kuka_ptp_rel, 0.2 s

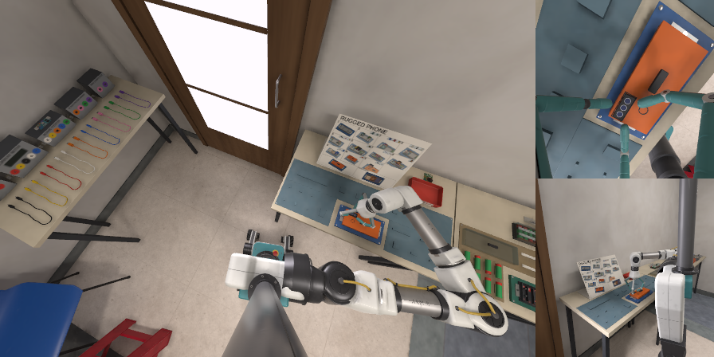R joints 82 96 -81 124 -91 86 44, 342 -395 22, 0 0 -100, -96 26 0, 47, tips 0 -29 167, 26 15 167, -26 15 167. Torso joints 272. Base. Camera 121 -1 948, 36 6 -93, 15 -99 -1

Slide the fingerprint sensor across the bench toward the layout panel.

PTP_REL {A1 0.01, A2 -0.03, A3 0.14, A4 0.10, A5 0.07, A6 0.15, A7 0.12}
GRIP(47.3)
SET_thumb({thumb_x 0.0, thumb_y 1.4, thumb_z -0.8})
SET_index({index_x -2.4, index_y -1.7, index_z -0.7})
SET_middle({middle_x 3.7, middle_y -1.6, middle_z -0.6})
